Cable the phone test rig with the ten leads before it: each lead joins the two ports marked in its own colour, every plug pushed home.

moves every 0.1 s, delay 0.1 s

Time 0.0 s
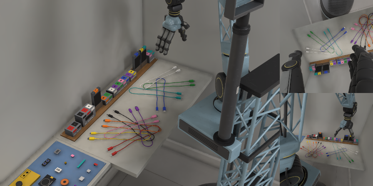C537 R543783727500600499427500432153t500408676i530590678m500590678r470590678e592647646

hold
Ri500503499r500503499
Ri500513494r500513494
Ri500520490r500520490
Ri500528483r500528483
Ri500521485r500521485
Ri500511491r500511491
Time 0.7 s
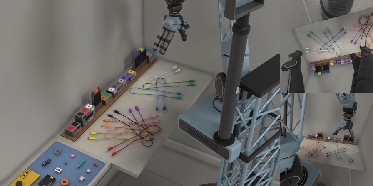C537 R543783727500600499427499432153t500407676i530619662m500590678r470619662e592647646

Ri500505496r500505496
hold
Ri500507494r500507494
R497502494t500504500m500497500
R493505485t500507500m500493500
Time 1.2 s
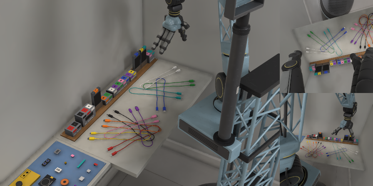C537 R543783727500600499427499432153t500408676i530624658m500589678r470624658e592646645

R487510470t500510500m500490500
R481514457t500510499m500490499
R477517449t500510499m500490499
R475517446t500508500m500490500
R476518446t500507500m500490500
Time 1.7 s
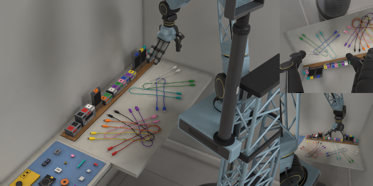C537 R533791705500600500427500432127t500423676i530625657m500573678r470625657e589644638

R476518446t500506500m500489500
R476518447t500507500m500489500
R476518447t500507500m500489500
R476517446t500508500m500489500
R476517446t500508500m500489500
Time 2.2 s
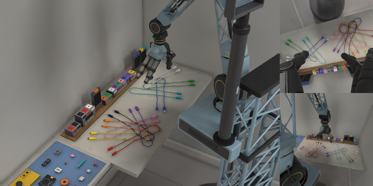C537 R521800676501600500427500432101t500432676i530625657m500556678r470625657e584644632

R475518447t500509499m500488497
R475518447t500509500m500488492
R477517448t500509500m500489488
R478516451t500509500m500490486
R483513460t500509500m500490490
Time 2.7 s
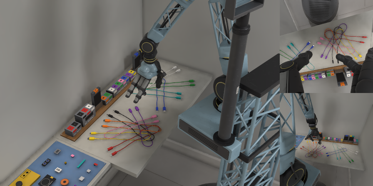C537 R509809649501600500427501432069t500445676i530625657m500537666r470625657e574645631

R488509473499500501500t500510496m500490495
R494504486t500510490m500490498
Rt500511486m500494499
Rt500510485m500495499
R500500501t500510490m500497500
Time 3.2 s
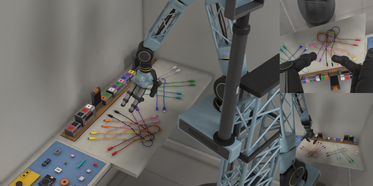C537 R505812641500600500427500432040t500462663i530625657m500525660r470625657e570646630

Rt500508495
Rt500507499
Rt500506501
R500500500t500506501
Rt500503500i500499500m500496499r500499500
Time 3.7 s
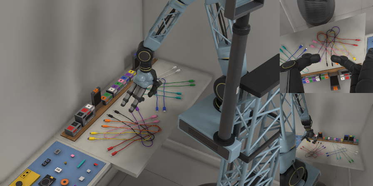C537 R505812641500600499427500432028t500472658i530625657m500523660r470625657e570646630

Rt500507497i500496503m500488494r500496503
Rt500502500i500501499m500501500r500501499
Rm500504502
R501500501 B500500502
R501500502 B500500503
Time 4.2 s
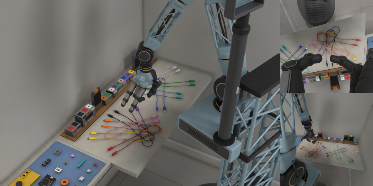C537 R505812641500600499427500432023t500476658i530625656m500522660r470625656e570646630

R501500502m500501500 B500500505
R501500503500501500500 B500500507
R502500503 B500500509
R502500504500501500500 B500500510
R503500506500502500500 B500500512
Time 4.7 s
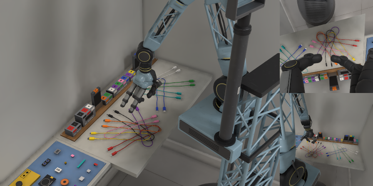C537 R505812640500600499428500431024t500476658i530625656m500522660r470625656e570646630

R503500508500502500500 B500500513
R504499509500502500500 B500500515
R505499510500503500500 B500500516
R505500511500503500500 B500500517
R505500512500503500500 B500500518
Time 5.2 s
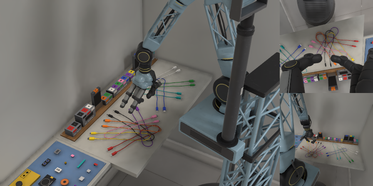C537 R504812639500600499428499430024t500476658i530625656m500523660r470625656e569646628

R506500513500503500500 B500500520
R507500514500504500500 B500500521
R507500515500504500500 B500500521
R507500516501504500500 B500500522
R507500516501504500500 B500500523
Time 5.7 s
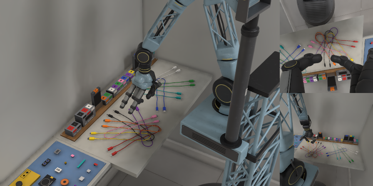C537 R504812638500600499429499430024t500476658i530625656m500523660r470625656e568646627

R508499516500505500500 B500500524
R508499518500505500500 B500500525
R508500519500505500500 B500500525
R508500518500505500500 B500500525
R509500518500505500500 B500500525
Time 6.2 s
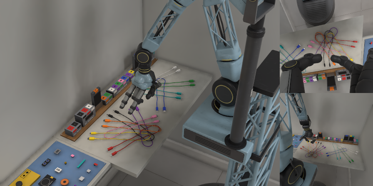C537 R503812638500600499429499430024t500476658i530625656m500523660r470625656e567646625

R509500519501505500500 B500500526
R509500520501505500500 B500500526
R508500520500505500500 B500500525
R509500520500505500500 B500500525
R509500519500505499500 B500500525
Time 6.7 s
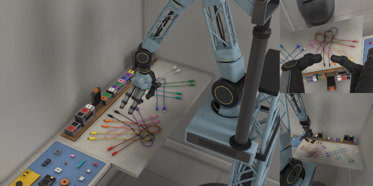C537 R504812638499600499429499430024t500476658i530625656m500523660r470625656e567646623

R509500518500505499500 B500500525
R508500519500505500500 B500500524
R509500520500505500500 B500500523
R509499519501505500500 B500500522
R508500518501505500500 B500500521
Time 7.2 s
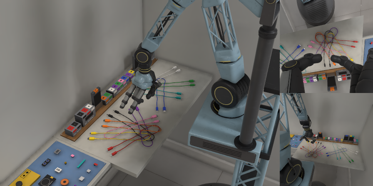C537 R504812639500600499429499430024t500476658i530625656m500523660r470625656e566645621

R507500516500504500500 B500500520
R507500516500504500500 B500500519
R507500516500504500500 B500500518
R507500514500504500500 B500500517
R507500514500504500500 B500500516
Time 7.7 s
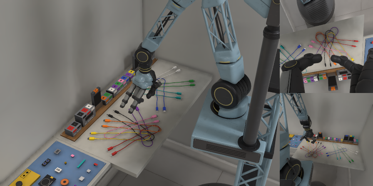C537 R504812639500600499428499431024t500476658i530625656m500523660r470625656e566645620

R506500513501504500500 B500500515
R506500512501503500500 B500500513
R505500511500503500500 B500500511
R505500511500503500500 B500500510
R504500509 B500500508
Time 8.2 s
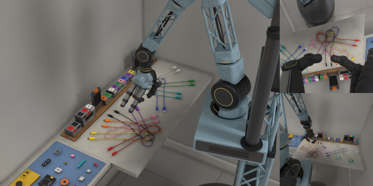C537 R505812641500600499427499432024t500476658i530625656m500523660r470625656e566645620

R503499507500502500500 B500500507
R503499507 B500500505
R503500506500502500500
R501500502 B500500501
R497500497500499499500 B499500500
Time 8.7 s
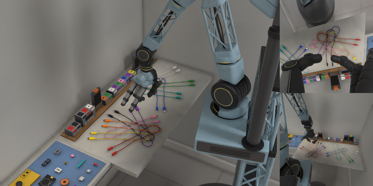C537 R506812642499600499426499433024t500476658i530625656m500523660r470625656e566645620

R494500497 B497500500
R493500501 B494500500
R492500504 B491500500
R490500504 B488500500
R487500503 B486500500
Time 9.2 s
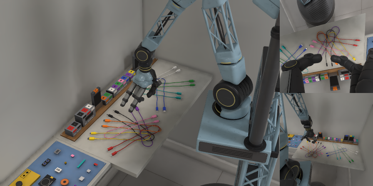C537 R505812641501600499427500432024t500476658i530625656m500523660r470625656e567646620

R486499504 B485500500
R486499504 B485500499
R486500504 B485500499
R486500504 B485500500
R487500503 B486500500
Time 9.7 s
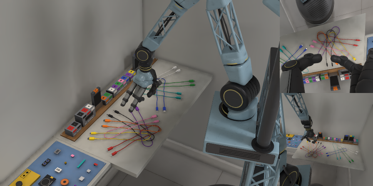C537 R505812641501600499427500432024t500476658i530625656m500523660r470625656e570648620

R489500503 B488500500
R491500502 B491500500
R493500502 B494500500
B496500500
R499500501
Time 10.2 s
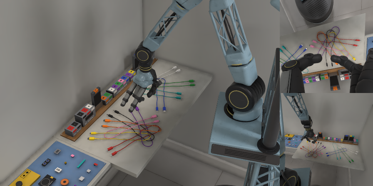C537 R505812641500600499427500432024t500476658i530625656m500523660r470625656e572649620

hold
R500500500
hold
hold
hold
hold
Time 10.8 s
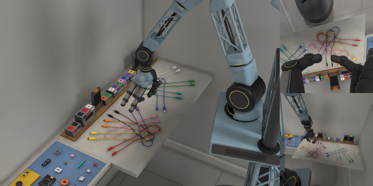C537 R505812641500600499427500432024t500476658i530625656m500523660r470625656e572649620

R493502498501506501500t500503500m500497500
R485506497501513501500t500503499i500499501m500496498r500499501
R476515495502522502500t500509496i500495505m500486493r500495505
R470523494502530504500t500502500i500499500m500498500r500499500
R468528493502535505500t500505498i500499501m500493497r500499501
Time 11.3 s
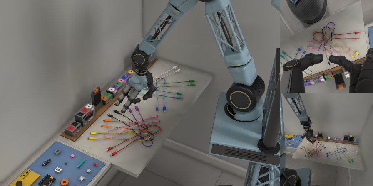C537 R496817640498600502410499456009t500481656i530622659m500514656r470622659e563653619

R468530493502536505500t500498502i500504497m500505504r500504497
R468532493502535506500
R468534493501535507500i500503497r500503497
R468537493501536507500
R469542493501535507500
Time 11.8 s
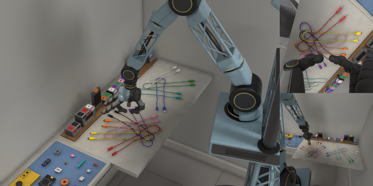C537 R480835636492599508402490520015t500480658i530623659m500518660r470623659e540665610

R471546493500530507500i500503497r500503497
R475547494500524506500
R484538497500514504500
R492525498
R498511500
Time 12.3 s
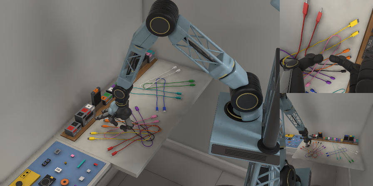C537 R469855634488599512416484552016t500479658i530622659m500518660r470622659e521681604

hold
hold
R501500500
hold
R500500500
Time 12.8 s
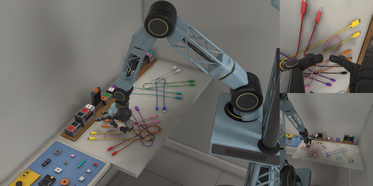C537 R469856634487598512416483552016t500479658i530622659m500518660r470622659e521681604

hold
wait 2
R498504498
R495508496
R493511495
R494510495
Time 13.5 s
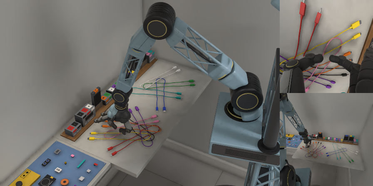C537 R467859632488599512416483552016t500479658i530622659m500518660r470622659e519684603

R495510496
R496510496
R497510497
R499508499
R500507500
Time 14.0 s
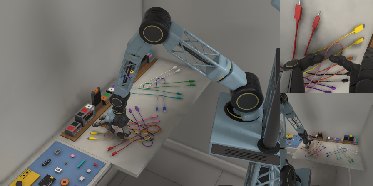C537 R466864631487598512416483552016t500479658i530622659m500518660r470622659e515688603

R500507500
R500506500
R500505500
R500503500
R500503500
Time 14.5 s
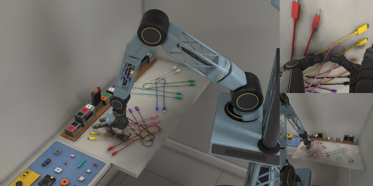C537 R466866631488599512416483552016t500479658i530622659m500518660r470622659e514690603

R500503500
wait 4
R500501500t500499501
R500500500t500501501i500503497m500498500r500503497
Rt500505501m500495500
Rt500505500m500495500
Rt500505500i500503497m500495500r500503497
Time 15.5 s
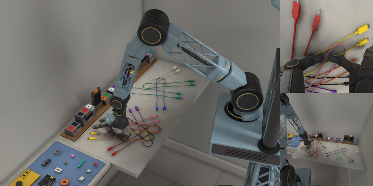C537 R466866631488599512416484552010t500482658i530622660m500515660r470622660e514690603

Rt500504500m500495500
Rt500504500m500495500
Rt500504500m500495500
Rt500505500m500495500
Rm500494500
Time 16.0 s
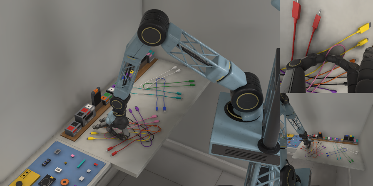C537 R466866631488599512416483552000t500486659i530621660m500508661r470621660e514690603

Rt500505499m500494499
Rt500506496i500502498m500491494r500502498
Rt500512492i500499501m500482487r500499501
Rt500516489i500495504m500475481r500495504
R500498501i500493505m500476482r500493505
R500494500i500492506r500492506
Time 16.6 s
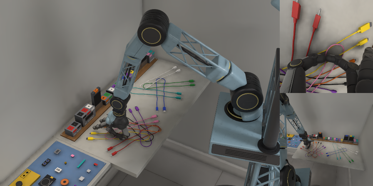C537 R466866631488599512416483552000t500487659i530617664m500507661r470617664e514690603

R500489500i500492505m500476483r500492505
R499483499i500492505r500492505
R499473500i500493504r500493504
R499465500i500492504r500492504
R498460500i500493504r500493504
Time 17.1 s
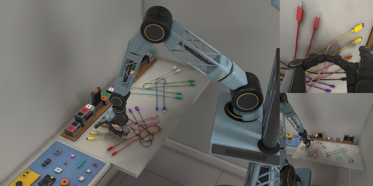C537 R465859631487598512416483552000t500488659i530606671m500507661r470606671e518685602

R497460499i500493503r500493503
R496460499i500494503r500494503
R496460500
R496460500i500497501r500497501
R496460500
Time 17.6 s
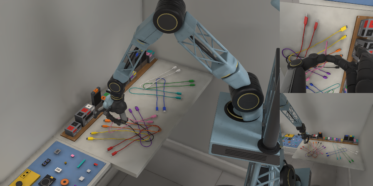C537 R464836630487598512416483552000t500488659i530596676m500507661r470596676e533669597

R496460500
R496460500
R496460501
R497460501
R497460500
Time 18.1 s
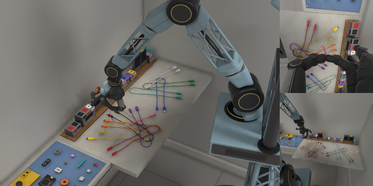C537 R461815631487598512416483552000t500488659i530594676m500507661r470594676e545660594

R496460500e520487492
R496461501e519489492
R496461500e519489495
R497460501e520489498
R497460500e519490499
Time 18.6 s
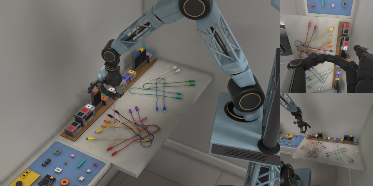C537 R459794631487598512416483552000t500488659i530594676m500506661r470594676e556653592

R497460500e519491500
R497460501
R497459501
R498460501
R498460500
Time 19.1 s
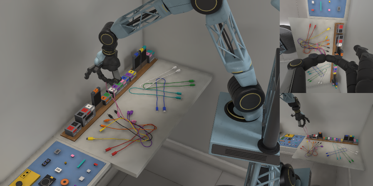C537 R458775631487598512416483552000t500488659i530594676m500506661r470594676e564649592

R498461500
R499462500
R499465500
R499474500
R500484500
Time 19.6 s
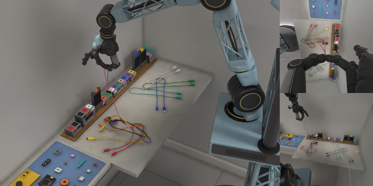C537 R457755631487598512416483552000t500488659i530594676m500506661r470594676e571646592

R500493500501501500500
hold
R500500500500500500500
hold
hold
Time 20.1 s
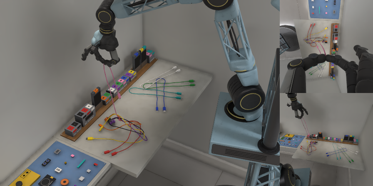C537 R457751631487598512417483552000t500488659i530594676m500506661r470594676e573646592

hold
hold
hold
hold
hold
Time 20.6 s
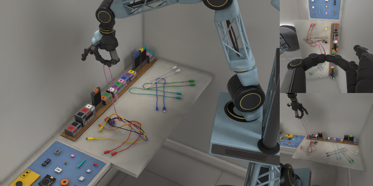C537 R457751631487598512417483552000t500488659i530594676m500506661r470594676e573646592

hold
hold
hold
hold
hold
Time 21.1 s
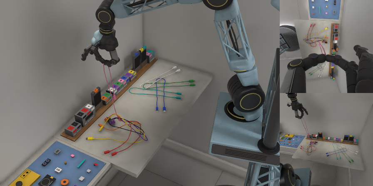C537 R457751631487598512417483552000t500488659i530594676m500506661r470594676e573646592

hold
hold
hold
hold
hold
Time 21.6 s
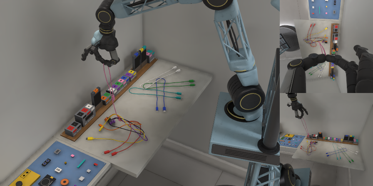C537 R457751631487598512417483552000t500488659i530594676m500506661r470594676e573646592

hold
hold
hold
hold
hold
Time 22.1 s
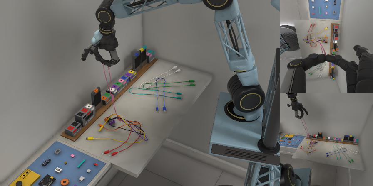C537 R457751631487598512417483552000t500488659i530594676m500506661r470594676e573646592

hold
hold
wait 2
R503502502
R507506505
R513511509
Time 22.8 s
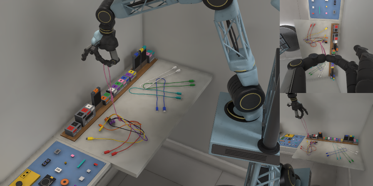C537 R458751631487598512417483552000t500488659i530594676m500506661r470594676e573646592

R516514511
R518516512
R519517512
R519517512
R519517512
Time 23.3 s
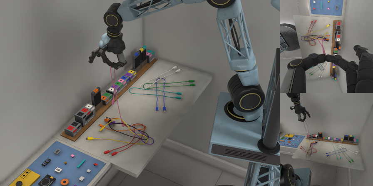C537 R466759637487598512417483552000t500488659i530594676m500506661r470594676e577645594

R519517511
R519517511
R519517511
R519518510
R519518510
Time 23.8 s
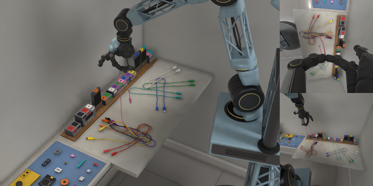C537 R476768643487598512417483552000t500488659i530594676m500506661r470594676e580644596

R519518509
R519518509
R518518509
R517518508
R516517507
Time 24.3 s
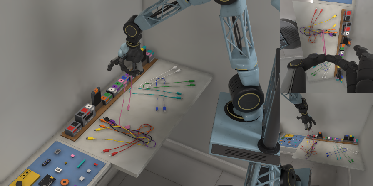C537 R486778648487598512417483552000t500488659i530594676m500506661r470594676e581643597

R511512505
R507508503
hold
hold
hold
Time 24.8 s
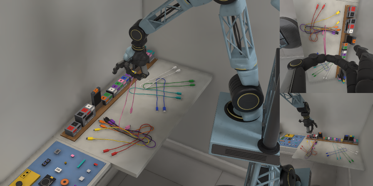C537 R490783650487598512417483552000t500488659i530594676m500506661r470594676e581644598

hold
hold
hold
hold
hold
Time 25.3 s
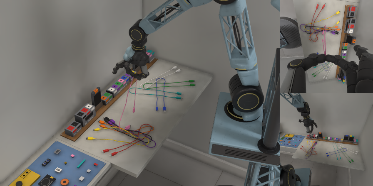C537 R490783650487598512417483552000t500488659i530594676m500506661r470594676e581644598

hold
hold
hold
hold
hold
